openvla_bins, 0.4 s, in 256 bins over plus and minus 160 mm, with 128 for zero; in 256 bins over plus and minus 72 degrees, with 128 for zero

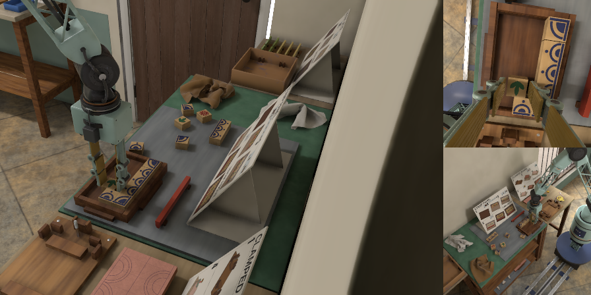R -301 87 1078, -7 79 61, 93 27 -23, 49. Base. Camera 1645, 7 -79 -61

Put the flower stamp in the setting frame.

128 124 125 128 128 128 63 128 128 128
